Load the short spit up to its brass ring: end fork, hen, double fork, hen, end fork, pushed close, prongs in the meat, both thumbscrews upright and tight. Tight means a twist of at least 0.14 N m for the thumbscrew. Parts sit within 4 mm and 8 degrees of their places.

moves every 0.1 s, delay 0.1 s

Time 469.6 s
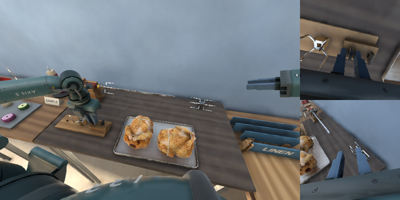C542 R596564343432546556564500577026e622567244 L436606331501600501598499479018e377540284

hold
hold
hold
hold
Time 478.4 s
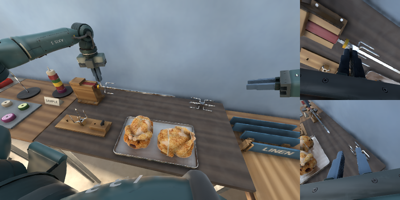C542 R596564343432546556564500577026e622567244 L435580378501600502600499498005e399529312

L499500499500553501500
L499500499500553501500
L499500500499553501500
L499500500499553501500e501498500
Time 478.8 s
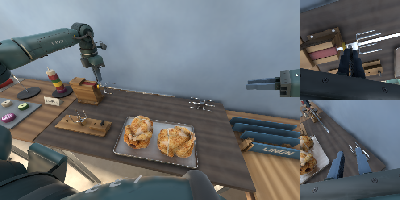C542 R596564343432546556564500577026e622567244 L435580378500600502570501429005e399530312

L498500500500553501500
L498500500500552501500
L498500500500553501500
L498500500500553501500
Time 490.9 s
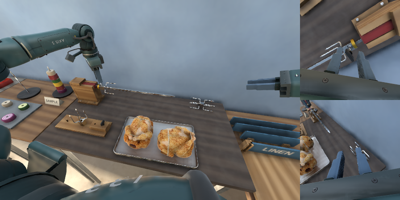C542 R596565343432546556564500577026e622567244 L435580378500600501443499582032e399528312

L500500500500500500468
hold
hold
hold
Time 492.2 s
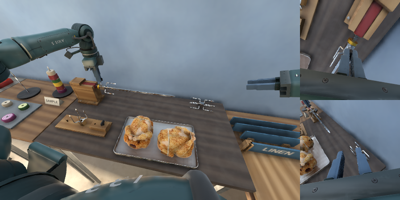C542 R596565343432546556564500577026e622567244 L434580378500600501501499600005e399529312

L501501499500554501500
L501501499500554501500
L500501499499554501500
L500501499499554501500
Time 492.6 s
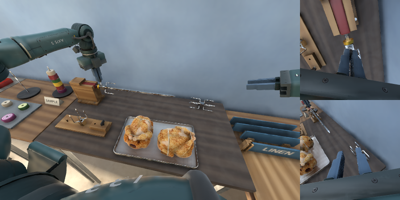C542 R596564343432546556564500577026e622567244 L435580378501600502572498570005e399529312

L500501499499555501500
L500500499499555501500
L499500499499554501500
L499500498499555500500e500498500
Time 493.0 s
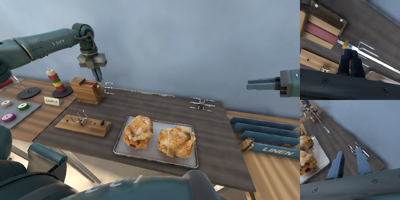C542 R596564343432546556564500577026e622567244 L435580378500600501600500497005e399530312

L499500498499554500500
L499500498499554501500
L498500499499554501500
L498500499499555501500
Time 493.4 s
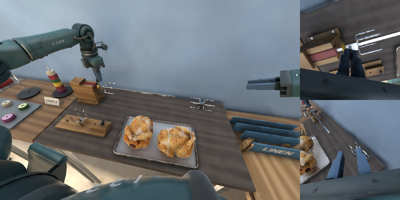C542 R596565343432546556564500577026e622567244 L435580378500600501567501426005e399530312

L497500499499554501500
L497500500500553501500e500498500
L497500500500554501500
L497500500500554501500
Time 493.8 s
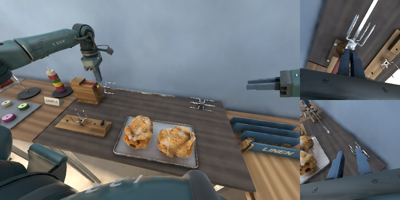C542 R596565343432546556564500577026e622567244 L435580378500600501494501400005e399530312

L497500501500555501500
L497500501500554501500
L497500501500554501500
L497500501500554501500
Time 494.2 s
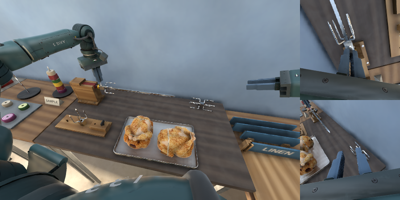C542 R596565343432546556564500577026e622567244 L435580378500600501424501435005e399531312

L497500501500555501500e500499500
L498500501500554501500
L498500501500550501527
L499500501501532501500
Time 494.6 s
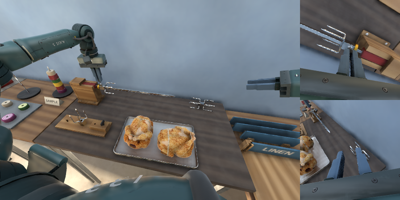C542 R596565343432546556564500577026e622567244 L435580378500600501400500508005e399531312

L499500501501512500500
L500500500500502500500
hold
hold
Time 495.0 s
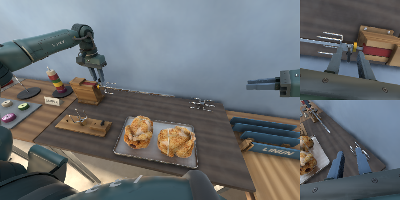C542 R596565343432546556564500577026e622567244 L434580378500600501404500528032e399532312

L500500500500496500500
L500500500500478500500
L500500500500458500500e500497499
L500500500500448500500
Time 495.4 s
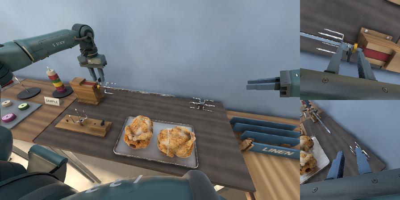C542 R596565343432546556564500577026e622567244 L434580378500600501400500507032e399532312

L500500500501445500500
L500500500501446500500
L500500500500446499500
L500500500500445499500e501498501
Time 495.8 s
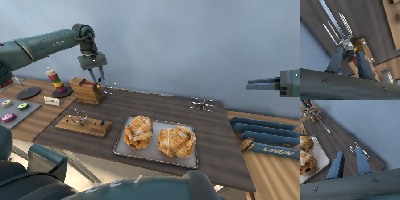C542 R596564343432546556564500577026e622567244 L434580378499600501425500433032e399531312

L500500500500445500500
L500500500501446500500
L500500500501445500500
L500500500500446499500e499497498
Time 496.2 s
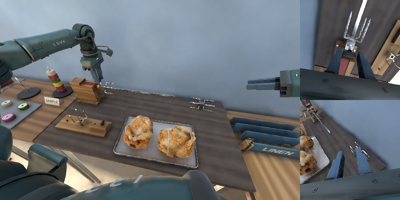C542 R596565343432546556564500577026e622567244 L434581378499600501496501400032e399531312

L500500500500446499500
L500500500500446500500
L500500500500445500500
L500500500501446500500
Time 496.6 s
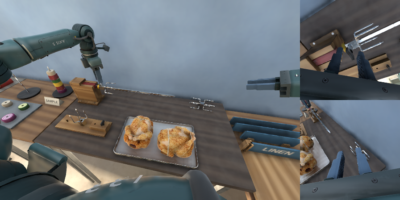C542 R596565343432546556564500577026e622567244 L435581378500600500569500428032e399530312

L500500500501445500500
L500500500500446499500e501497501
L500500500500446499500
L500500500501446500500
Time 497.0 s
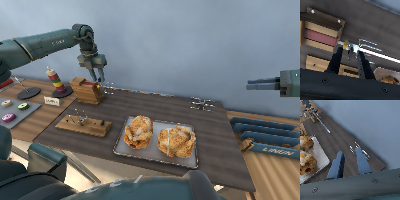C542 R596564343432546556564500577026e622567244 L434580378500600500600500499032e399530312

L500500500500445500500
L500500500500446500500
L500500500500446500500
L500500500501446500500e500497500
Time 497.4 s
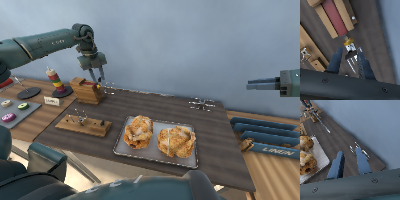C542 R596564343432546556564500577026e622567244 L435580378500600501570499571032e399530312

L500500500501446499500
L500499500500446499500
L500500500500445499500
L500500500500446500500
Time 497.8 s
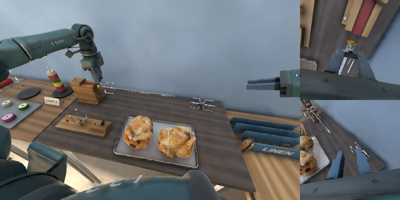C542 R596565343432546556564500577026e622567244 L434580378500600501498499600032e399529312

L500500500500449500500e501496500
L500500500500468500500
hold
hold
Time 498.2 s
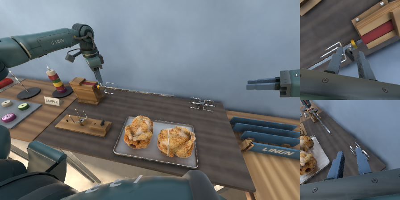C542 R596565343432546556564500577026e622567244 L434580378500600501443499582032e399528312

L500500500500500500468
hold
hold
hold
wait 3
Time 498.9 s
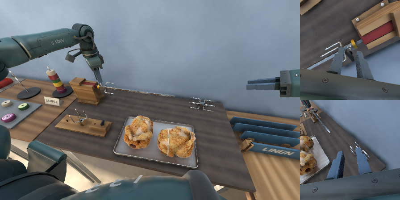C542 R596564343432546556564500577026e622567244 L435580378500600501443499582025e399528312

hold
hold
hold
hold
hold
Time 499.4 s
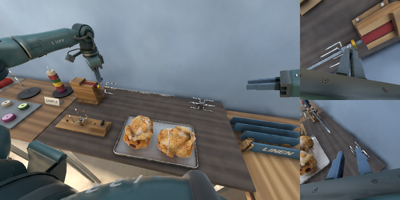C542 R596564343432546556564500577026e622567244 L434580378500600501443499582005e399528312

L500501500500522500500
L500501500500544500500
L500501500500554500500
L500501500499554501500
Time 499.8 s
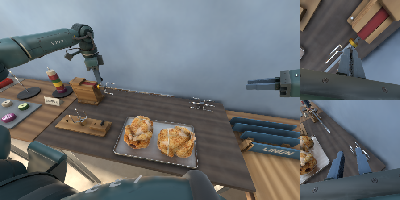C542 R596564343432546556564500577026e622567244 L434580378500600502481498598005e399529312

L500501500499554501500
L500501499499554501500e501500501
L500501499499554500500
L500501499499555501500
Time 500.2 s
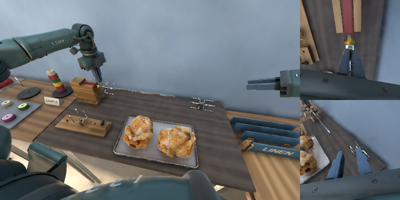C542 R596565343432546556564500577026e622567244 L435580378500600501557499582005e399529312

L500501499500554501500
L500501499500555501500e500498500
L499501499499554500500
L499501499499554501500
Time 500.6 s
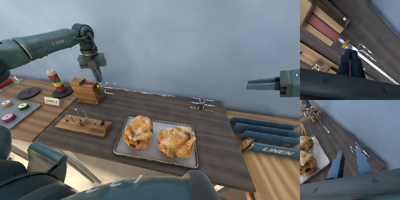C542 R596564343432546556564500577026e622567244 L435580378500600502599499516005e399530312

L499500499499554501500
L498500498499554501500
L498501498499553501500
L498501499499554502500
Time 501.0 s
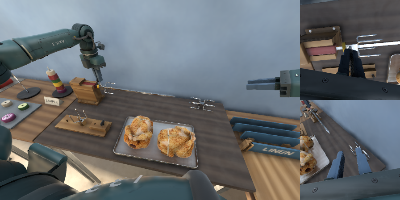C542 R596565343432546556564500577026e622567244 L435580378501600502580500441005e399530312

L498501499499554502500e501497500
L497501499499554501500
L497501500499554501500
L496501500499554501500
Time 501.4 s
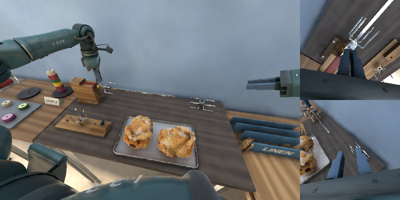C542 R596564343432546556564500577026e622567244 L435580378501600501514501401005e399530312

L496501500500554501500
L496501501500554501500
L497501501500554501500
L497501502500554501500e500497499
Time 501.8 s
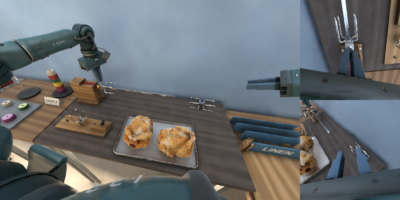C542 R596564343432546557564500577026e622567244 L435580378500600501438501422005e399531312

L497501501500553501500
L497501501501554501500
L498501501501554501500
L498501501500551501527
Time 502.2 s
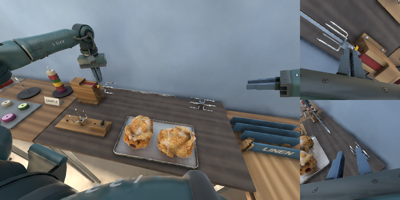C542 R596564343432546556564500577026e622567244 L435580378500600501401501489005e399531312

L499501501500532501500
L499500501500512501500
hold
hold
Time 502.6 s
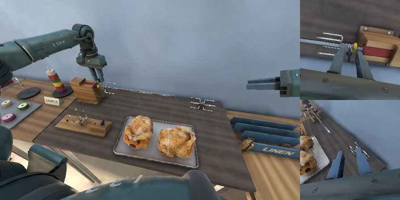C542 R596564343432546556564500577026e622567244 L434580378500600501404499528031e399531312

hold
L500500500500496500500
L501500500500477499500
L501500500501457499500
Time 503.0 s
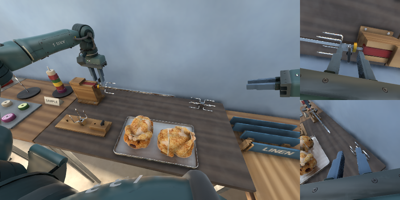C542 R596564343432546556564500577026e622567244 L434580378500600501402499521032e399531312

L500500500501447500500e500497500
L499500500500445500500
L500500500500445499500
L500501500500444499500
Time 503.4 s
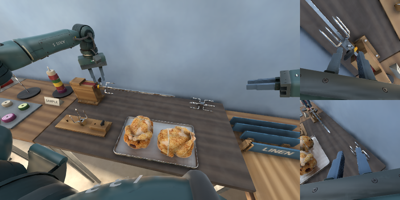C542 R596565343432546556564500577026e622567244 L434581378499600501415500448032e399531312

L500500500500444500500
L500500500500445500500e500498499
L500500500501444500500
L500499500501444500500
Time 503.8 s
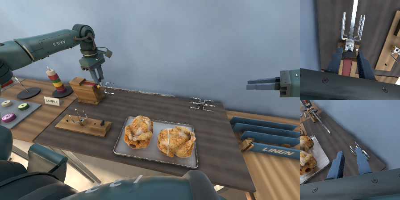C542 R596565343432546556564500577026e622567244 L434581378499600501480501402032e399531312

L500499500500445499500
L500500500500448499500
L500501500500466500500e500496499
hold
